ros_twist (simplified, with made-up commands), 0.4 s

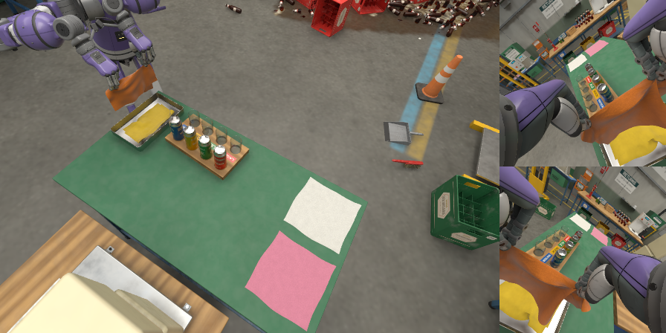R 541 -151 299, 0 0 -100, 92 40 0, 0, tips 12 36 123, 21 43 123, 4 46 125, -13 47 122. L 477 -9 300, 1 1 -100, -92 -40 -1, 0, tips 18 -36 123, 17 -48 125, 5 -42 123, -13 -47 122. Base. Camera 1479 -205 1035, -41 34 -85, 55 83 6

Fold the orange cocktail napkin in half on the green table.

right_twist: {linear: {x: -0.075, y: -0.036, z: -0.065}, angular: {x: 0.00, y: 0.00, z: -0.01}}
right_gripper: {position: 0.000}
right_thumb: {thumb_x: 0.000, thumb_y: 0.000, thumb_z: 0.000}
right_index: {index_x: 0.000, index_y: 0.000, index_z: 0.000}
right_middle: {middle_x: 0.000, middle_y: 0.000, middle_z: 0.000}
right_ring: {ring_x: 0.000, ring_y: 0.000, ring_z: 0.000}
left_twist: {linear: {x: -0.076, y: -0.037, z: -0.066}, angular: {x: 0.00, y: 0.02, z: -0.02}}
left_gripper: {position: 0.000}
left_thumb: {thumb_x: 0.000, thumb_y: 0.000, thumb_z: 0.000}
left_index: {index_x: 0.000, index_y: 0.000, index_z: 0.000}
left_middle: {middle_x: 0.000, middle_y: 0.000, middle_z: 0.000}
left_ring: {ring_x: 0.000, ring_y: 0.000, ring_z: 0.000}
cmd_vel: {linear: {x: 0.000, y: 0.000}, angular: {z: 0.000}}
